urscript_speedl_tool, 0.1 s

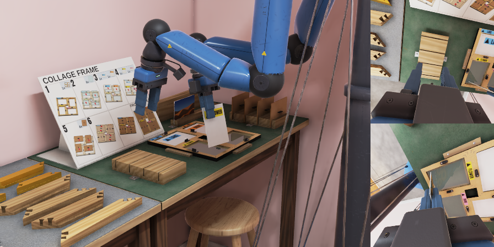R 71 483 1632, 17 96 -21, -62 27 73, 5. L -115 419 1486, -16 98 12, 60 0 80, 44. Base. Camera 614, 0 30 95, 100 1 0

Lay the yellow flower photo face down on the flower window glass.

speedl(in_tool([-0.002, 0.021, 0.073, 0.00, 0.00, 0.00]), a=5) # right
rq_move(254) # right
speedl(in_tool([0.000, 0.000, 0.000, 0.00, 0.00, 0.00]), a=5) # left
rq_move(136) # left
set_base([0.000, 0.000, 0.00])
